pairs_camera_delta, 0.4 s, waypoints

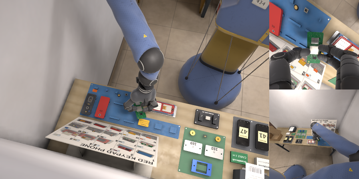R 23 95 978, -11 55 82, 97 -14 22, 20, tips 0 -22 158, 15 21 160, -15 21 160. Base. Camera 1012, -3 -38 -92

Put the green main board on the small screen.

position x=+52 y=-11 z=-2 rotation rx=+1.3 ry=-15.6 rz=-22.0 grip=-15 thumb thumb_x=+0 thumb_y=+3 thumb_z=-2 index index_x=+0 index_y=-3 index_z=-1 middle middle_x=+0 middle_y=-3 middle_z=-1 | base forward=+0 left=+0 turn_left=+0.0
